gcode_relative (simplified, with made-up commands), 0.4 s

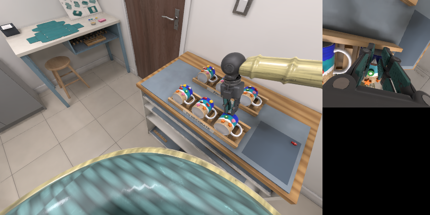R 623 -56 917, -8 -37 -93, -21 -90 38, 19. Base. Camera 114 38 1439, 52 31 -80, 52 -86 0

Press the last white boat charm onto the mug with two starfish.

G91 G1 X0.0 Y0.0 Z0.0 A0.0 B0.0 C0.0 S33.6
